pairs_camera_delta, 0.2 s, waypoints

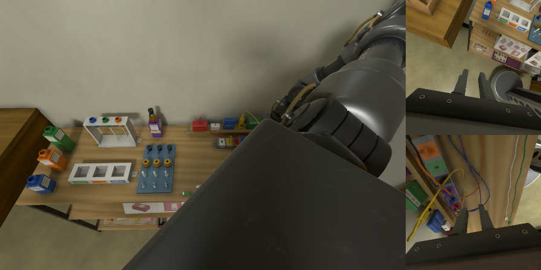R 250 24 809, -28 59 76, 3 80 -60, 25. L -658 433 244, -9 13 99, 98 -15 11, 25. Base. Head -48 53. Camera 813, 0 -60 -80

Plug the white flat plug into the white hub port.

R: position x=-56 y=+42 z=-21 rotation rx=-0.5 ry=-10.8 rz=+8.1 | L: position x=+0 y=+0 z=+0 | base forward=+0 left=+0 turn_left=+0.0 | head pan=+0.1 tilt=+0.0
